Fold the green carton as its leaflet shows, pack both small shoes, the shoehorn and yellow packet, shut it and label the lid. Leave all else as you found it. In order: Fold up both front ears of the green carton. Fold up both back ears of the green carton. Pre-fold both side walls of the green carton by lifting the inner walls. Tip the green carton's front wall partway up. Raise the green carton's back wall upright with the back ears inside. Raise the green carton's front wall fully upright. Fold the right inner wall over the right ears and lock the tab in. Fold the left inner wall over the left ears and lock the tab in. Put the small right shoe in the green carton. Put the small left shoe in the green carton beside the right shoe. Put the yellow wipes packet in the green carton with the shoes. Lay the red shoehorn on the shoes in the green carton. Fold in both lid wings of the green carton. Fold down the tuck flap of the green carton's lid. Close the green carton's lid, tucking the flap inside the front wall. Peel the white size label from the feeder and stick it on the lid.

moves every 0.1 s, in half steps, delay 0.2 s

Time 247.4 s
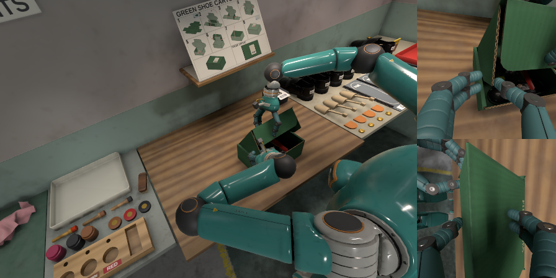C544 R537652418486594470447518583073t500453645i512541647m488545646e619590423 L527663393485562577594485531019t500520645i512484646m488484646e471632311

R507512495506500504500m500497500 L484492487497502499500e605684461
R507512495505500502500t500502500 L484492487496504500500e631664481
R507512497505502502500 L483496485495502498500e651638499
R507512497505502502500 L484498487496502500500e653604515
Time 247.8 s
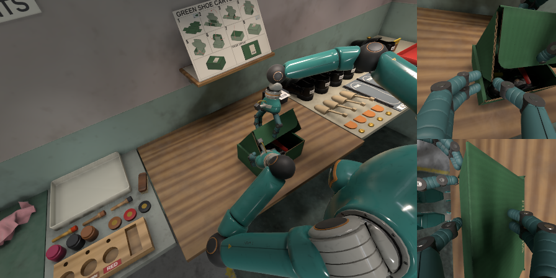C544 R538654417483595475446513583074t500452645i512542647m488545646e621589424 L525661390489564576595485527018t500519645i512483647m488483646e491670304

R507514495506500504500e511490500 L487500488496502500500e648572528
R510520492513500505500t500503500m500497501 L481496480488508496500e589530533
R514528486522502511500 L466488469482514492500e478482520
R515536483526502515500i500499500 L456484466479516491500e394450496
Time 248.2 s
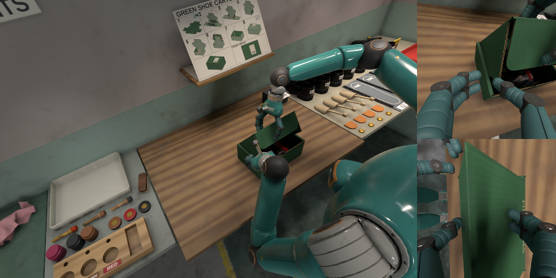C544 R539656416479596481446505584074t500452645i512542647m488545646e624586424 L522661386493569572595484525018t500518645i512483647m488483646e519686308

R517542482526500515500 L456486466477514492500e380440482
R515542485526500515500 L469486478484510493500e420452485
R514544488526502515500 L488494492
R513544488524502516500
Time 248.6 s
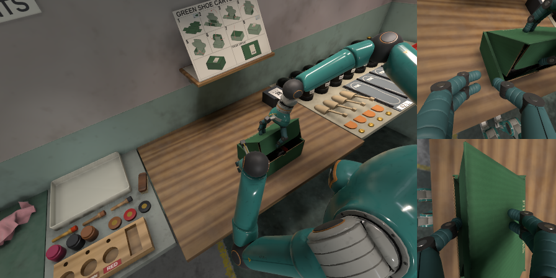C544 R541662412467594501447481583074t500452645i512542647m488544646e629580424 L513658379504579562597481518018t500518645i512483647m488483646e499676305

R511542491521502513500
R507532497515502509500
Rt500504500
Rt500505500m500495501
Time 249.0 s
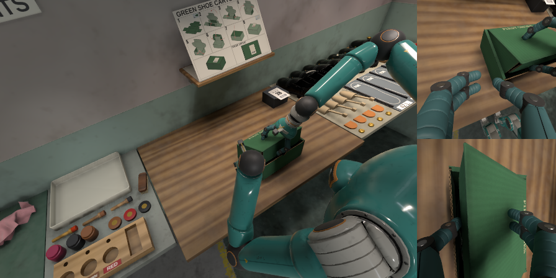C544 R543669409457589516450461578075t500451645i512542647m488545646e629580423 L513658378505579561597481517018t500518645i512483647m488483646e498675305

Ri500498500
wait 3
L499502503
hold
hold
R504508505496500495500i500499500
R516504498487500490500t500502500m500498500
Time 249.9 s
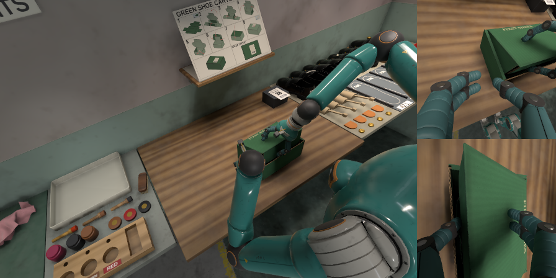C544 R543669409456588517451461577075t500451645i512542647m488545646e629580423 L513658379505579561597481517018t500518645i512483647m488483646e498675305

R529500490477500486500t500499500i500501500m500499500
R525498488478500488500t500497500i500501500m500500499 L501500502
R517500489485500491500t500497500i500502500m500499500
R510506492488500492500t500496500i500503500m500501500
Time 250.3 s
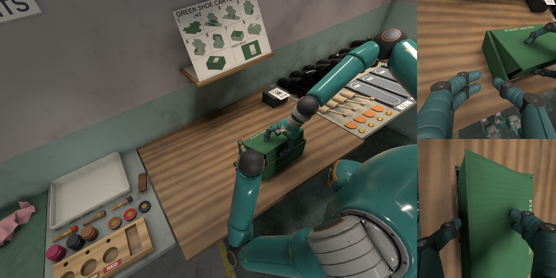C544 R547668407462592507448472581079t500451645i512544647m488550646e631579424 L513658379505579561597481517018t500518645i512483647m488483646e498675305

R506508493488500492500t500492500i500511500m500505501
R504512494485500489500t500487500i500519499m500512501e492510501
R505516496482502488500t500489500i500515500m500511501
R503522497485502489500i500508500m500509501
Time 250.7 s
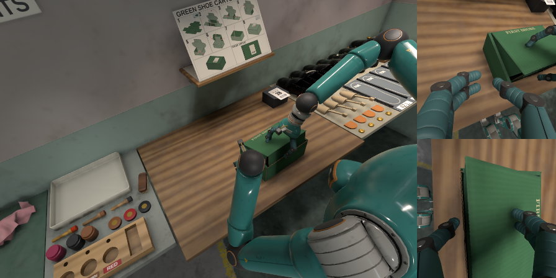C544 R548669405467595499446482582096t500443646i512554647m488558646e631580424 L513658379504579561597481517018t500518645i512483647m488483646e498675305

R503528497488500492500t500498500m500505501
R503528497m500502501
R502526499t500501500m500500501
R502524499m500498500
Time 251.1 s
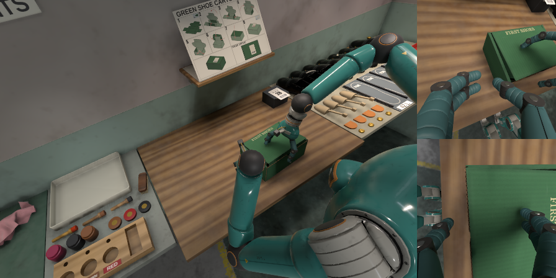C544 R549673404472596492446491583111t500436646i512562647m488567647e630584425 L513658379505579561597481517018t500518645i512483647m488483646e498675305

R500520500m500496500
R501518502m500494501
Rm500492502
Rm500490502
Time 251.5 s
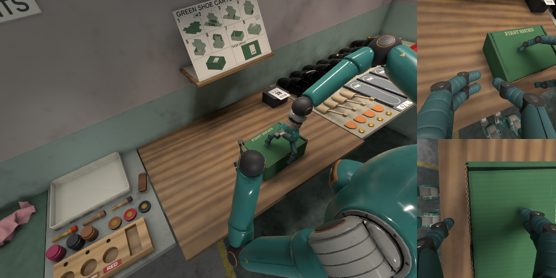C544 R549675404471595494446489583111t500437646i512562647m488569645e630584425 L513658379504579561597481517018t500518645i512483647m488483646e498675305

Rm500489503
Rt500502500i500497500m500489502
R501508502t500510500i500489500m500483502
R501502502i500489500
R502498499t500508500i500489500m500483502
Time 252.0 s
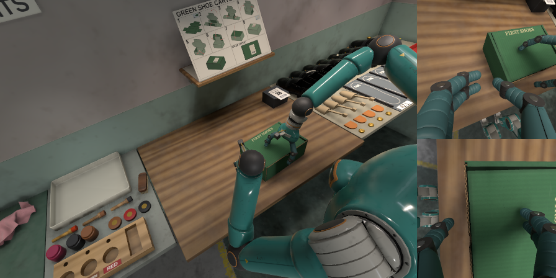C544 R549675404471595494446488583109t500438646i512561647m488568645e630584425 L513658379505579561597481518018t500518645i512483647m488483646e498675305

R504492498t500505500i500489500m500483502
R502472499i500489500m500484502
R499450503499500498500t500504500i500489500m500486501e510472494
R503432512504502500500t500505500i500488500m500488500e521458489
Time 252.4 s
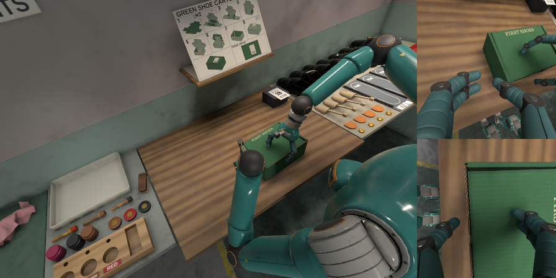C544 R550674404472596493445491583085t500448646i512547647m488553646e631584425 L513658379505579561597481517018t500518645i512483647m488483646e498675305

R515430526510502503500t500507500i500488500m500489500e535458490
R526450554518504506500t500508500i500488500m500488500e549466493
R537482580526506506500t500509500i500488500m500488500e550480497
R541494595532508509500t500509500i500488500m500488500e553488498
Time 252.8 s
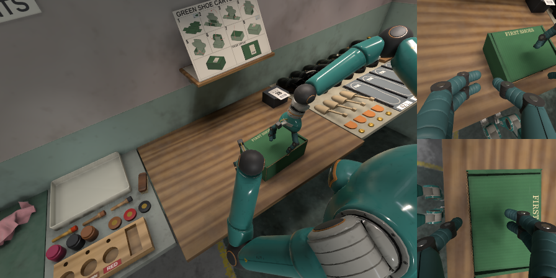C544 R551660408471596498447485583065t500454646i512534647m488539647e638575423 L513658379505579561597481517018t500518645i512483647m488483646e498676305

R541506595532508509500t500512500i500494500m500488500e552496500
R541512594530508509500t500512500i500495500m500494500e546506503
R541512595530508509500t500512500m500494500e546510503
R543520595529506508500t500509500i500499500m500499500e541520505
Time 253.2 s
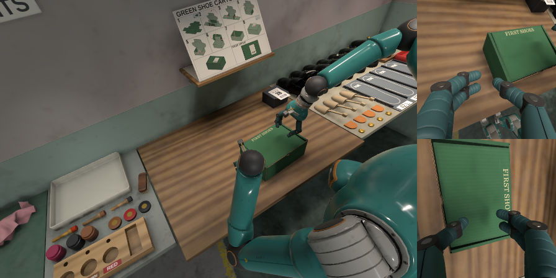C544 R560659429465591521453464581041t500465646i512522647m488525647e649574423 L513658379505579561597481517018t500518645i512483647m488483646e498675305

R541520594529506508500t500506498i500494498m500492498e539524506
R541526594527506508500t500503500i500499500m500498500e535532507
R541528594525506507500t500505499i500496499m500496499
R541528594525506507500t500510497i500493498m500494498
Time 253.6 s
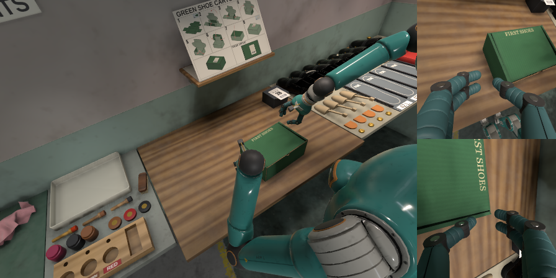C544 R569663450461582541460445573026t500476645i512519646m488520646e658579424 L513658379504579561597481517018t500518645i512483647m488483646e498675305

R540532592525506507500t500501500i500500499m500499500
R540532592525506507500t500499501i500503501m500502501
R542530593524506505500e520544507
R542530591522506506500e516544507
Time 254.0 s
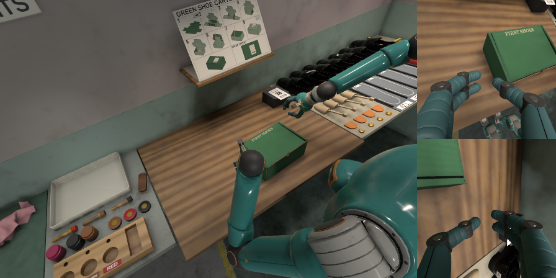C544 R577669470459572556466431564017t500482644i512515645m488516645e664589426 L513658379505579561597481517018t500518645i512483647m488483646e498675305

R540532592520504507500e513548505
R540532592520504507500e511554506
R539530590519504505500e509556505
R536530576517504504500e504554505
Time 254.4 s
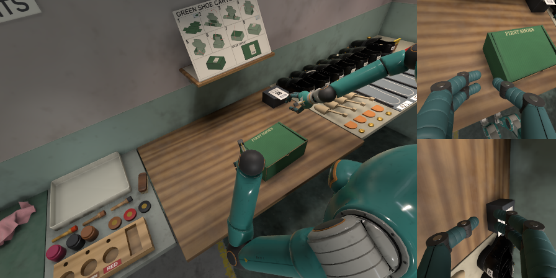C544 R586675491459560569472420553024t500479645i512519647m488520647e667599427 L513658379504579561597481517018t500518645i512483647m488483646e498675305

R528518564515504505500
R517514536
hold
hold
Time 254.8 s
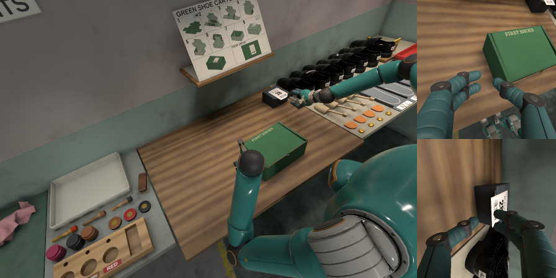C544 R593680507459551576476414545024t500479645i512520647m488520647e668608428 L513658379504579561597481517018t500518645i512483647m488483646e498675305

hold
hold
hold
hold
R497500499
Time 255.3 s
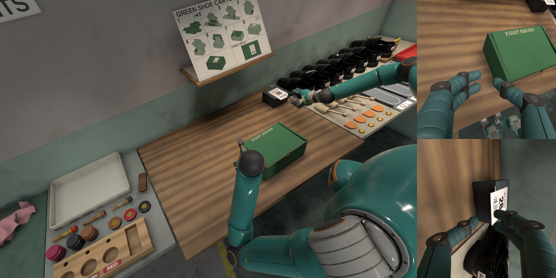C544 R593680507459550576476414544024t500479645i512520647m488520647e668608428 L513658379505579561597481517018t500518645i512483647m488483646e498675305

hold
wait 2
R491510519503498501500t500501500i500499500m500499500
R483520537503496501500t500506498i500495498m500495498
R480522541t500503500i500496500m500496500
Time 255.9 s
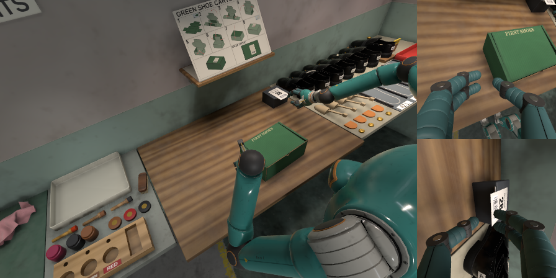C544 R593680507459550576476413544024t500479645i512520647m488520647e667609428 L513658379505579561597481517018t500518645i512483647m488483646e498675305

R481512538500498500500t500505499i500496499m500496499
R481504534t500511496i500492497m500492497
R484502528t500501500i500499500m500499500
R490500517t500505498i500495499m500495499
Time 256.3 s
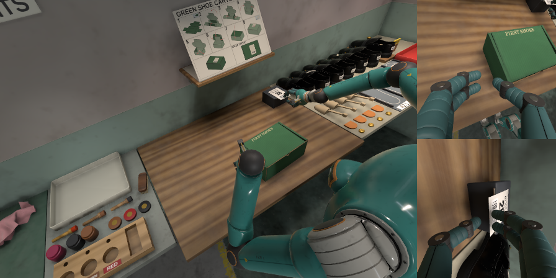C544 R588684516457550575475413543015t500483645i512515646m488516646e659615430 L513658379504579561597481518018t500518645i512483647m488483646e498675305

Rt500497502i500502502m500502502
Rt500496502i500503501m500503501
R500500500
Rt500501502i500498501m500498501
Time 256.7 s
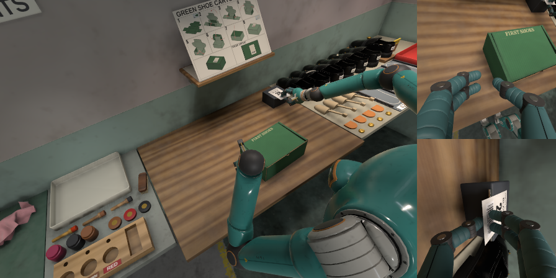C544 R587684519457550575475413543008t500487644i512512646m488512646e657615430 L513658379505579561597481517018t500518645i512483647m488483646e498675305

Rt500504501
Rt500505500i500496500
Rt500506500i500495500m500495500
Rt500506500i500499500m500494500
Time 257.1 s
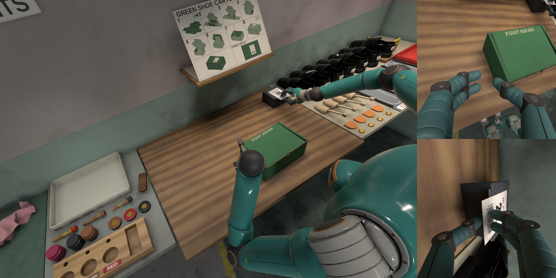C544 R586684519457549575475413543009t500487646i512513647m488513647e656615430 L513658379505579561597481517018t500518645i512483647m488483646e498675305

Rt500505500m500499500
Rt500502498i500497498m500497498
Rt500504497i500494498m500494497
Rt500506497i500491498m500491497
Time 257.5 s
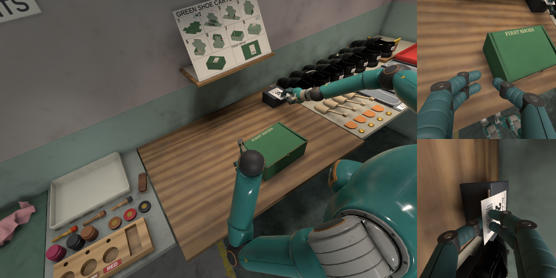C544 R587684519457549576475413543002t500492646i512512647m488511647e656615430 L513658379505579561597481517018t500518645i512483647m488483646e498675305

Rt500507497i500492497m500491497
Rt500508497i500492497
R502500499i500492497m500491497
R499486503t500509496i500491496m500490496
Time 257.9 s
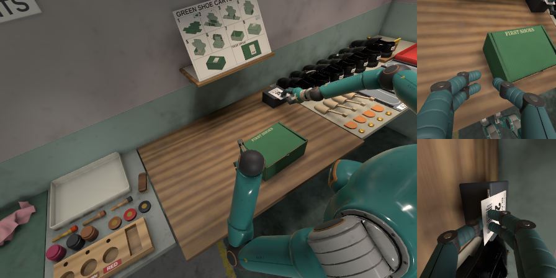C544 R586684519457549576476413543000t500493645i512510647m488510647e656615430 L513658379505579561597481517018t500518645i512483647m488483646e498675305

R499466507t500509496i500490496
R495446513t500509496i500490496m500490496e487450501
R492432516t500509496i500490496m500490496
R491420519t500510495i500490496m500489495
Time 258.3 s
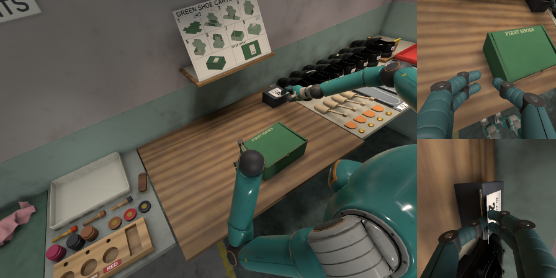C544 R586678520457549575475413543000t500495644i512508646m488508647e655610430 L513658379505579561597481518018t500518645i512483647m488483646e498675305

R493418514t500511495i500489495m500488495
R497418508t500511494i500488495
R500430500
R501460497t500513493i500487494m500487494
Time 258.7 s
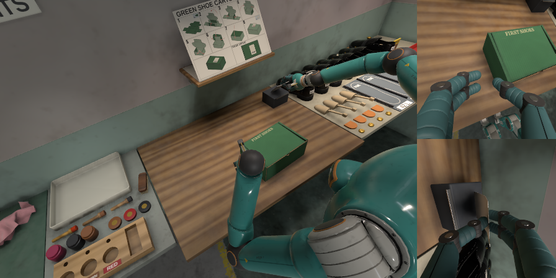C544 R584660523457549576476413543000t500495644i512508646m488508647e652596429 L513658379504579561597481517018t500518645i512483647m488483646e498675305

hold
Rt500514492i500486493m500486493
R500500500
R498498494t500516492i500485493m500484493
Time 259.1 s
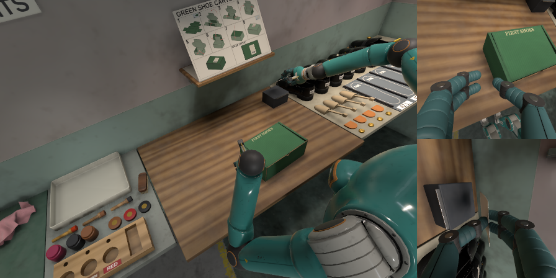C544 R584655523457550575475413543000t500495644i512508646m488507647e652591428 L513658379505579561597481518018t500518645i512483647m488483646e498675305

R488498466e511486495
R475498434t500517491i500484492m500483492
R468494412500498500500
R467494403t500518489i500482491m500482490
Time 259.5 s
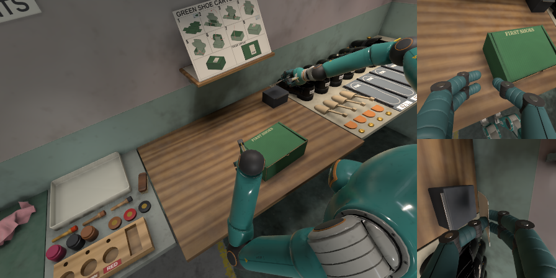C544 R582655516457549575475413543000t500496644i512508646m488507647e655589428 L513658379505579561597481517018t500518645i512483647m488483646e498675305

R465494400500498500500
R463494399t500520488i500481490m500481489e506480493
R465496400500498500500e496480495
R463496400e490484497
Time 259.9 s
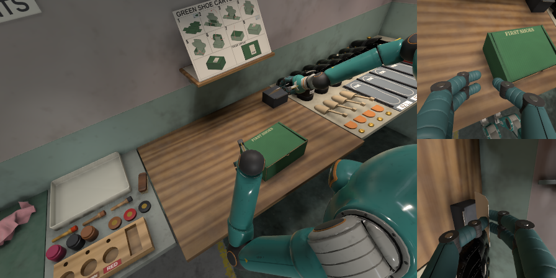C544 R575653494456549575475413542000t500496644i512507646m488507646e659585426 L513658379505579561597481517018t500518645i512483647m488483646e498675305

R463496400500498500500e487488499
R463494400e476486499
R465494400500498500500
R465498398
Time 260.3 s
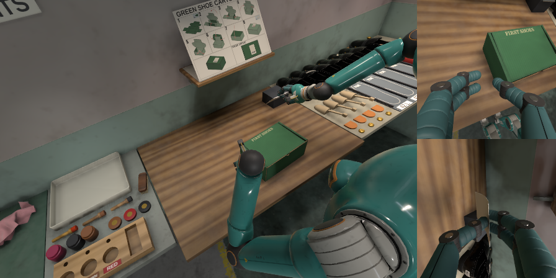C544 R567652473455549575474413542000t500496644i512507646m488507646e656582426 L513658379504579561597481517018t500518645i512483647m488483646e498675305

R463496400498498501500e452490500
R463496400e443488498
R465494400500498500500e436492496
R465494400e428494493
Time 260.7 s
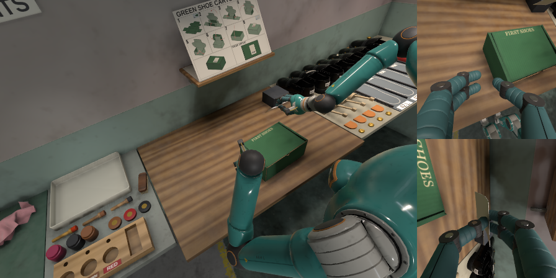C544 R559651451454549574474413542000t500496644i512507646m488507646e646580426 L513658379505579561597481518018t500518645i512483647m488483646e498675305

R463496400499498498500e422496489
R464492402500498500500e420496483
R469498413500498500500e424502484
R476498430500498500500e437502485
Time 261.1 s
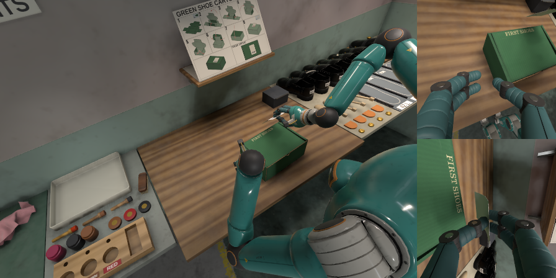C544 R552650429453549573473413542000t500496644i512507646m488507646e629579423 L513658379504579561597481518018t500518645i512483647m488483646e498675305

R487498462e465500488
R495498489t500519489m500481490
R500500500
hold
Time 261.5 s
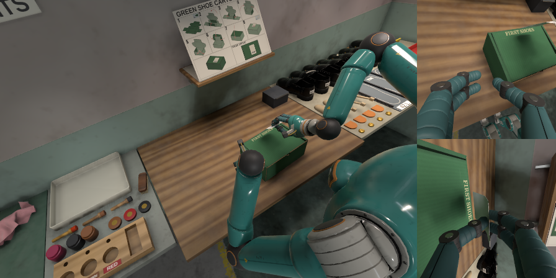C544 R549649419452549573473413541000t500496644i512507646m488507646e621579421 L513658379504579561597481517018t500518645i512483647m488483646e498675305

R500502500
R499518498500498500500
R499538498
R502544495500498500500
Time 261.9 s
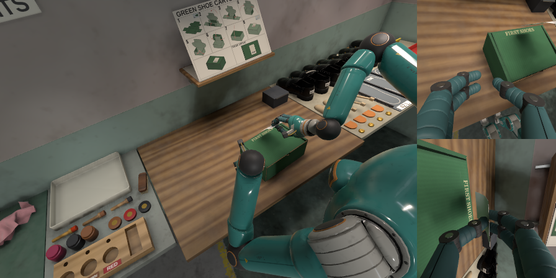C544 R549651419452549572473413541000t500496644i512507646m488507646e620581421 L513658379504579561597481517018t500518645i512483647m488483646e498675305

R506542489e482528503
R512540482497498499500e483524501
R513538479494500496500
R515536479493500494500
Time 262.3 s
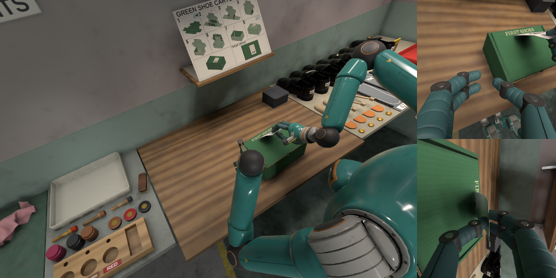C544 R550660417451550571472413541000t500496644i512507646m488507646e617587422 L513658379505579561597481517018t500518645i512483647m488483646e498675305

R513532479491500495500
R508522488494500496500
hold
R500500500
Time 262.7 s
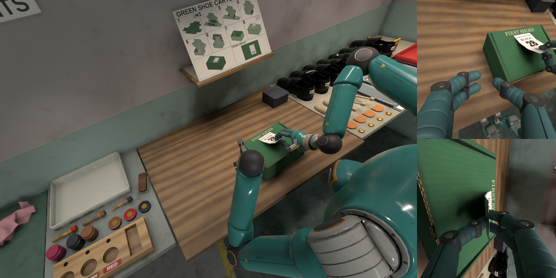C544 R552667413453555569469417546000t500496644i512507646m488507646e615592422 L513658379505579561597481517018t500518645i512483647m488483646e498675305

hold
R500498500497500499500t500514493i500485493m500485493
R496492506488500492500t500505498i500495498m500495498
R492484512478500483500t500499500i500501500m500501500e533456502
